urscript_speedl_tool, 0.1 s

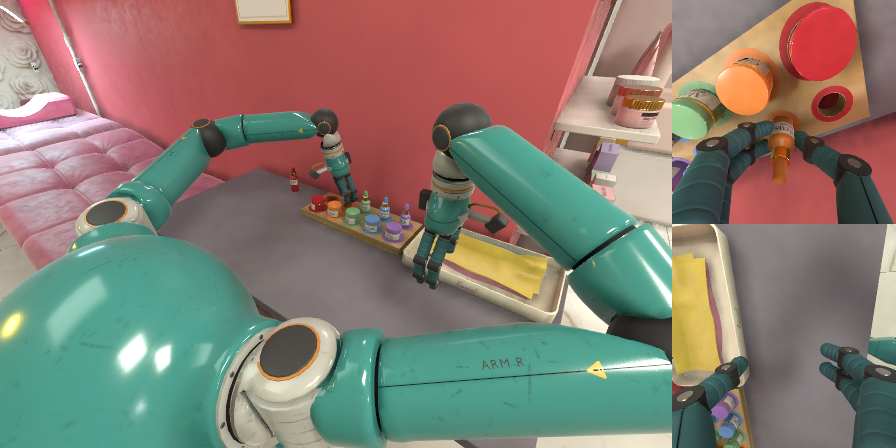R 174 360 417, 6 100 7, -61 9 -78, 79, tips 0 -49 146, 12 47 146, -12 47 147. L 22 449 826, 24 97 10, -38 0 92, 20, tips 0 18 146, 12 -19 146, -12 -20 147. Base. Camera 503, -1 55 83, 100 2 0

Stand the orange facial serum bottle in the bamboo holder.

speedl(in_tool([0.000, 0.000, 0.000, 0.00, 0.00, 0.00]), a=5) # right
rq_move(96) # right
set_thumb([0.000, 0.000, 0.000]) # right
set_index([0.000, 0.000, 0.000]) # right
set_middle([0.000, 0.000, 0.000]) # right
speedl(in_tool([0.000, 0.000, 0.000, 0.00, 0.00, 0.00]), a=5) # left
rq_move(208) # left
set_thumb([0.000, 0.031, 0.003]) # left
set_index([0.000, -0.036, 0.001]) # left
set_middle([0.000, -0.038, 0.001]) # left
set_base([0.000, 0.000, 0.00])
